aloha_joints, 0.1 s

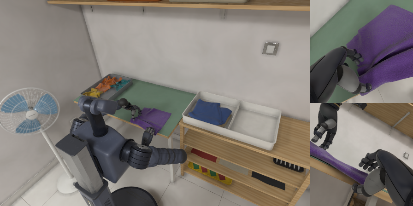R joints 50 20 -114 106 -61 -95 114, 466 25 774, 88 25 -41, 42 1 91, 49, tips 15 15 124, 21 78 125, 4 79 125, -12 80 122, -27 81 109. L joints 47 45 -48 113 41 -85 51, 541 197 811, -8 -5 -100, -100 -1 8, 62, tips 15 -9 125, 23 -85 125, 6 -85 126, -10 -40 66, -21 -39 59. Torso joints 582. Base. Camera -376 -684 1880, 64 47 -60, 53 -84 -9
[0.814, 0.781, -0.831, 1.967, 0.719, -1.492, 0.896, 0.64, 0.015, -0.009, 0.125, 0.023, -0.085, 0.125, 0.006, -0.085, 0.126, -0.010, -0.040, 0.066, -0.021, -0.039, 0.059, 0.874, 0.356, -1.986, 1.854, -1.069, -1.658, 1.993, 0.51, 0.015, 0.015, 0.124, 0.021, 0.078, 0.125, 0.004, 0.079, 0.125, -0.012, 0.080, 0.122, -0.027, 0.081, 0.109, 0.582, 0.000, 0.000, 0.000]

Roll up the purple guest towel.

[0.832, 0.763, -0.831, 1.914, 0.732, -1.484, 0.866, 0.66, 0.015, -0.007, 0.125, 0.023, -0.087, 0.125, 0.006, -0.086, 0.126, -0.010, -0.040, 0.066, -0.021, -0.040, 0.060, 0.874, 0.356, -1.986, 1.854, -1.069, -1.658, 1.993, 0.50, 0.015, 0.015, 0.124, 0.021, 0.078, 0.125, 0.004, 0.079, 0.125, -0.012, 0.080, 0.122, -0.028, 0.081, 0.109, 0.582, 0.000, 0.000, 0.000]
